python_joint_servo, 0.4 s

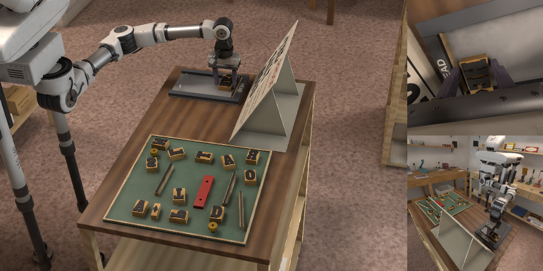R joints -81 93 84 75 89 96 97, 685 422 34, 2 0 -100, -100 1 -2, 58. Torso joints 612. Base. Camera 1181 -1363 1226, -25 75 -61, 96 28 -5
arm.servo_j([-1.417, 1.618, 1.459, 1.310, 1.552, 1.676, 1.687])
arm.gripper.move(0.058)
torso.move(0.612)
base.move(0.000, 0.000, 0.000)

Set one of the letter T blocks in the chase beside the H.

arm.servo_j([-1.417, 1.621, 1.456, 1.310, 1.551, 1.678, 1.686])
arm.gripper.move(0.064)
